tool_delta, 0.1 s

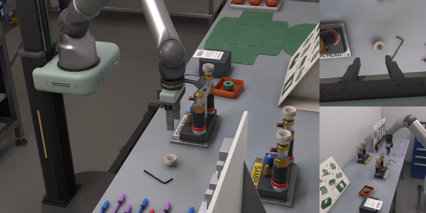R 10 848 1375, 0 100 0, -31 0 -95, 54. Base. Camera 999, -2 50 87, 100 4 0

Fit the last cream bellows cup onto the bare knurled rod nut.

R497518549499500500500 B500500500
